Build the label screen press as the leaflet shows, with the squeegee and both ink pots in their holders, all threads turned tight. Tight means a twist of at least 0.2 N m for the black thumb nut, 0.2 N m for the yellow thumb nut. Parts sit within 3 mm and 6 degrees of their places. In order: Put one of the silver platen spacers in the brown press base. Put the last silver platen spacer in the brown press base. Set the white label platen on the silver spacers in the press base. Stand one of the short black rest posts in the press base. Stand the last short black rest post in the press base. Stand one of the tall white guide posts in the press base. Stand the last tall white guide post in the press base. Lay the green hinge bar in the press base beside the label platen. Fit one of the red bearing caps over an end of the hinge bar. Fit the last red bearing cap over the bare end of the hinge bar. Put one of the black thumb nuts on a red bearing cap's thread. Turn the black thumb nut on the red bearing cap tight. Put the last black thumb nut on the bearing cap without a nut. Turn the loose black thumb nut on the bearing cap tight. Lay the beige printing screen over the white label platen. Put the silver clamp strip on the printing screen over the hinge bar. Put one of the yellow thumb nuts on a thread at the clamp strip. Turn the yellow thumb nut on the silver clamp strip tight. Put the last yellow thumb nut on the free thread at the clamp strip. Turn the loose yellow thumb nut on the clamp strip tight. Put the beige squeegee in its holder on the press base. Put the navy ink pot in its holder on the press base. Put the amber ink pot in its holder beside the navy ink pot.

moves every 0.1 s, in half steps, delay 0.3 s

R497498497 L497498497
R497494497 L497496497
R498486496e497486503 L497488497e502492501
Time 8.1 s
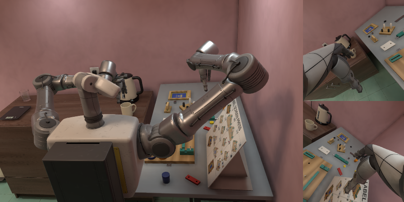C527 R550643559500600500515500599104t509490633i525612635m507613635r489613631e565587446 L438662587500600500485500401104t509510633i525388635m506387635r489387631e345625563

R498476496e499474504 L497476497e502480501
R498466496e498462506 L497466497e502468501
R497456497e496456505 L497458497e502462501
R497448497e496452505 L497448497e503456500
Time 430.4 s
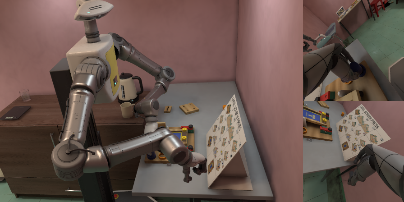C527 R518694449500600500577500564017t516527622i517575623m507547580r489543571e416632414 L473716527505600497515502599018t514475634i517428635m507452568r489453560e502658636

L499486502t502484496i501512497
L497488503
hold
hold
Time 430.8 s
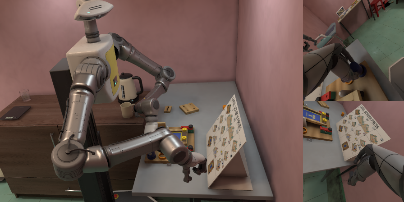C527 R518694449500600500577500564017t516527622i517575623m507547580r489543571e416632414 L473715527505600497515502599018t514475634i517428635m507452568r489453560e502658636

hold
hold
hold
L497500500
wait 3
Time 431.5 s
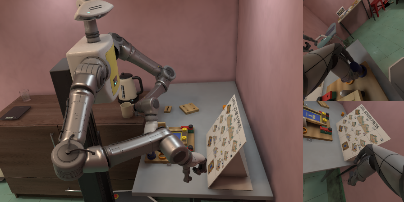C527 R518694449500600500577500564017t516527622i517575623m507547580r489543571e416632414 L473714527505600497515502599018t515474634i516427635m507452568r489453560e503657636

L499500502499500502500
L499504502496500505500
L499508502
L499508502497500500500
L499508502
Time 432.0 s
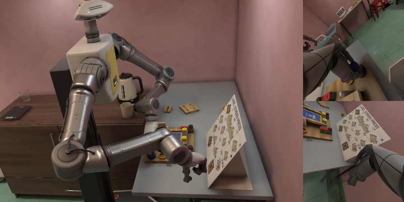C527 R518694449500600500577500564017t516527622i517575623m507547580r489543571e416632414 L473715527504600496515503599018t515474634i516427635m507452568r489453560e503657636

L499510504
L499498502
L499496502
hold
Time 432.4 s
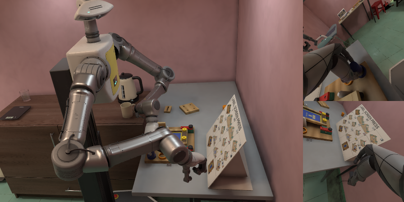C527 R518694449500600499577500564017t516527622i517575623m507547580r489543571e416632414 L473716527503600495515505599018t515474634i516428635m507452568r489453560e502658637

Lt502485497i502514497
Lt502485497
Lt502485497
L497498503t501485496
